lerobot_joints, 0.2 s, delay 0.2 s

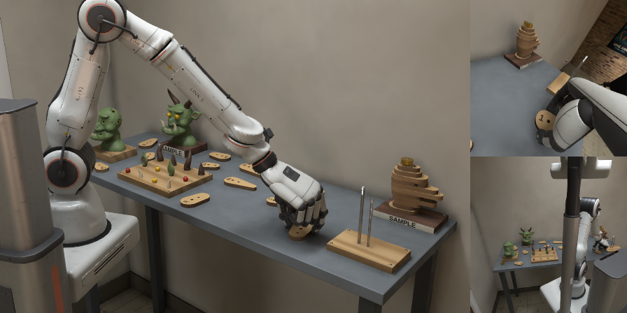R joints 65 13 126 -73 13 99, 288 -523 882, 20 -3 -98, -15 -99 0, 31, tips 21 30 177, 21 101 178, 9 63 92, -15 60 81, -31 59 74. Torso joints 489. Base. Camera -905 -748 1513, 89 30 -35, 32 -95 -1
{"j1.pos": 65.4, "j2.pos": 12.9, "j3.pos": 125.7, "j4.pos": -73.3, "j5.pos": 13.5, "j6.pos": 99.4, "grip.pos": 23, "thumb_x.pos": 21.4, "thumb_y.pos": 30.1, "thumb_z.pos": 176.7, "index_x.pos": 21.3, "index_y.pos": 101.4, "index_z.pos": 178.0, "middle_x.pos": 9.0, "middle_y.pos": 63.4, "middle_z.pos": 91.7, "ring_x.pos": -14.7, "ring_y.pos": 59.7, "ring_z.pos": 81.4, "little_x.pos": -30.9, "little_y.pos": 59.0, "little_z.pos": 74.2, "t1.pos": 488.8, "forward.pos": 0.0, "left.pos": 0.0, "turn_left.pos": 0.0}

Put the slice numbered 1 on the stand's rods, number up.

{"j1.pos": 65.4, "j2.pos": 11.8, "j3.pos": 125.2, "j4.pos": -66.1, "j5.pos": 14.3, "j6.pos": 91.7, "grip.pos": 26, "thumb_x.pos": 21.3, "thumb_y.pos": 26.2, "thumb_z.pos": 176.8, "index_x.pos": 21.3, "index_y.pos": 103.9, "index_z.pos": 178.2, "middle_x.pos": 9.0, "middle_y.pos": 63.5, "middle_z.pos": 91.7, "ring_x.pos": -14.9, "ring_y.pos": 60.1, "ring_z.pos": 81.0, "little_x.pos": -30.3, "little_y.pos": 58.9, "little_z.pos": 74.2, "t1.pos": 488.8, "forward.pos": 0.1, "left.pos": 0.0, "turn_left.pos": 0.0}
